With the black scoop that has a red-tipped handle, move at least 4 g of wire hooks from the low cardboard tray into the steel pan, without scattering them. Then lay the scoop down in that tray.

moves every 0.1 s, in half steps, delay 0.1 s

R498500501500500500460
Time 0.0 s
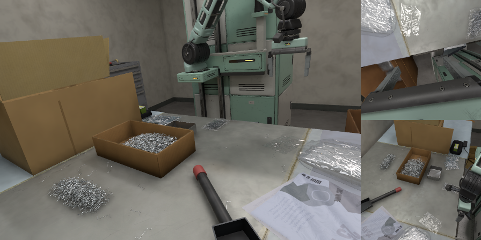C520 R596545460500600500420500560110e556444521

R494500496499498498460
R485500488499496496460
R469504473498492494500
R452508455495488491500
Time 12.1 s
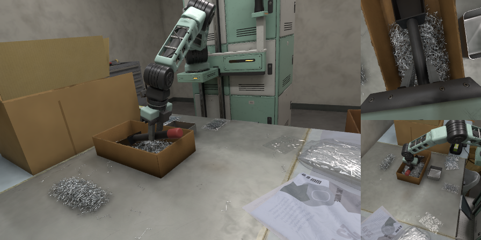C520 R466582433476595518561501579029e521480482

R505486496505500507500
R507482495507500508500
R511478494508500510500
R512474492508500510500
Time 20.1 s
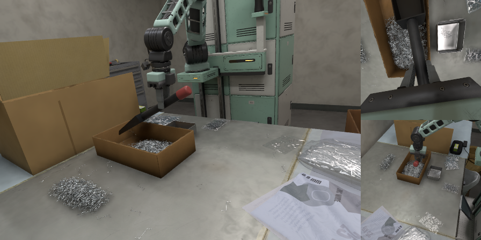C520 R476558444491599504549501587029e520452500

hold
hold
hold
hold
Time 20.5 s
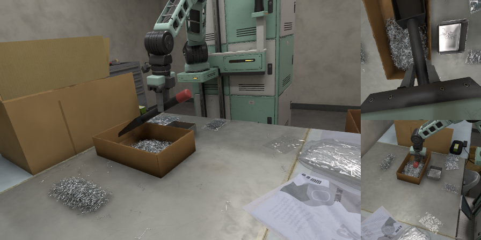C520 R476559444491599504549501587029e521452500

R499504498501502502500
R495512493503502503500
R493524486504504505500
R488536479505506509500
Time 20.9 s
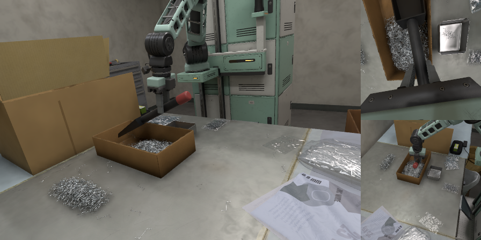C520 R475561442489599506550500586029e521455498

R487548470506508511500
R484556467507510513500
R482558468507510513500
R482556468506510511500
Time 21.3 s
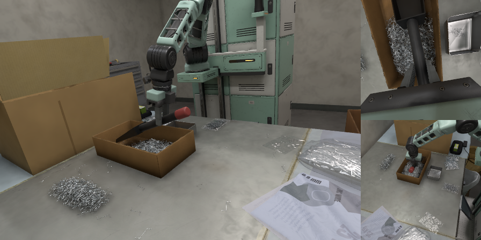C520 R472572436482598512556500583029e523468488

R484552472506508511500
R485546476505508509500
R488532483505506507500
R490518491
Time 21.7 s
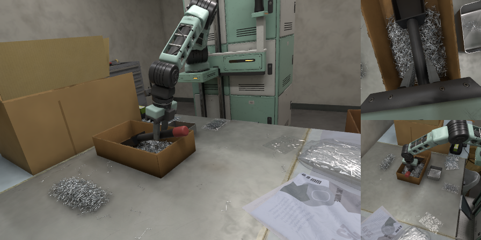C520 R470581431477596517560500580029e523478483

R496508495
hold
hold
hold
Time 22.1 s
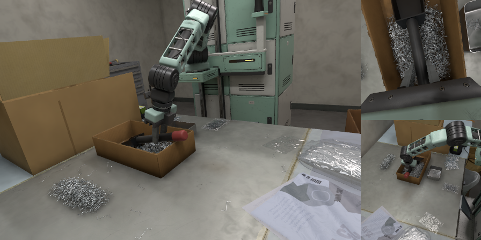C520 R469582430476596517560500580029e522482481

hold
hold
hold
hold
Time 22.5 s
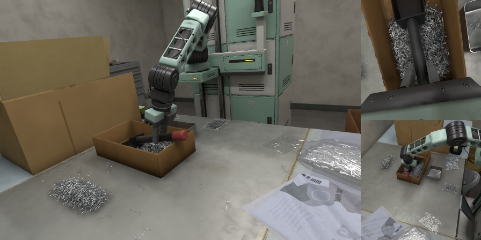C520 R469582430476596517560500580029e522482481

hold
hold
hold
hold
hold
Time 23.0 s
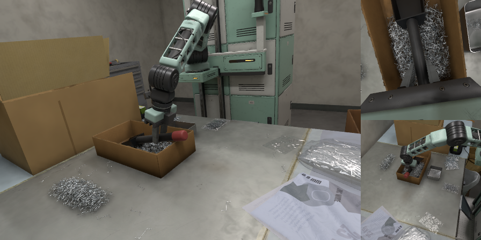C520 R469582430476596517560501580029e522482481

hold
hold
hold
hold
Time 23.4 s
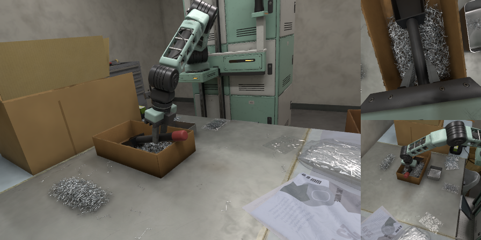C520 R469582430476596517561500580029e522482481

hold
hold
hold
hold
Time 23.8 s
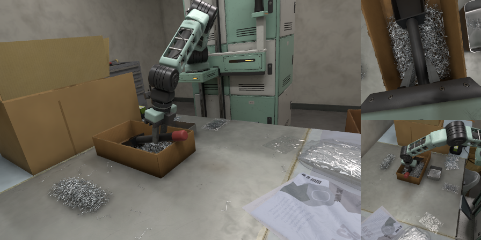C520 R469582430476596517560501580029e522482481

hold
hold
hold
hold
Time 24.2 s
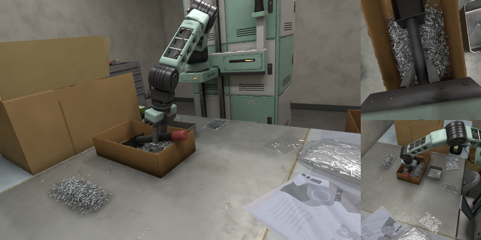C520 R469582430476596517561501580029e522482481

hold
hold
R500498500500500500500
hold
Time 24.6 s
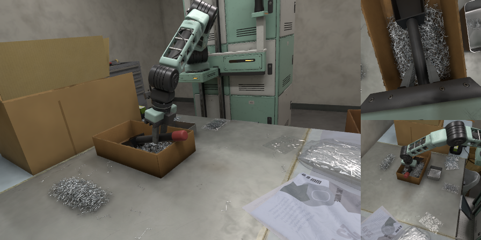C520 R469582430477596517561501580029e522482481

hold
hold
hold
R499500503500500500532
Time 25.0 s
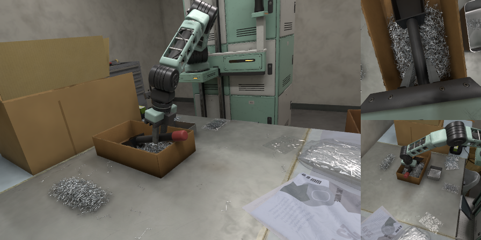C520 R469582430476596518561500580029e522482481

hold
hold
hold
hold
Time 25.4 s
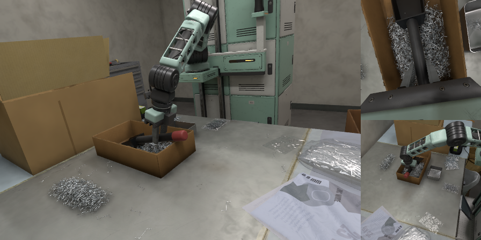C520 R469582430476595518560500580030e523482481

hold
hold
hold
R501494502
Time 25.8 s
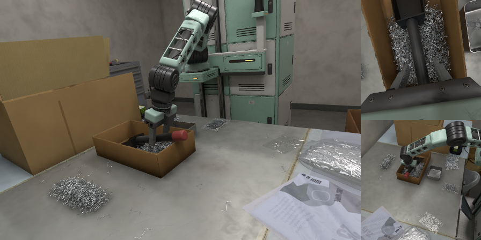C520 R469582430476596518560500580061e522482481

R501486502
R502466499
R502444499
R504420499
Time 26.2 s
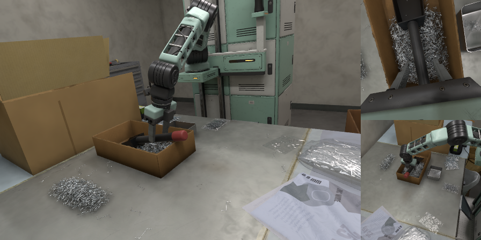C520 R469578430476596518561500580061e523480482

R506404498
R505400496
R505408496
R504426499
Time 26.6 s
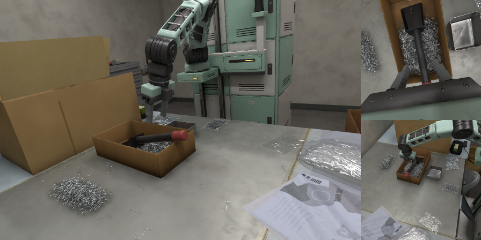C520 R470559429476596517560501580061e524471486

R503450501
R501472502
hold
hold
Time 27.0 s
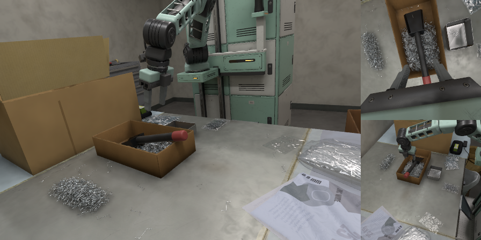C520 R471550429476596517560500580061e524466489

hold
hold
hold
hold
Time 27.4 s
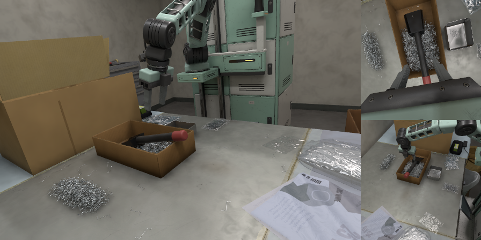C520 R471550429476596518560500580061e524466489

hold
hold
hold
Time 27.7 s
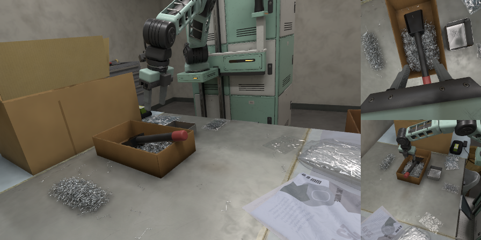C520 R471550429476596518560500580061e524466489

hold
hold
hold
hold
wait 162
done
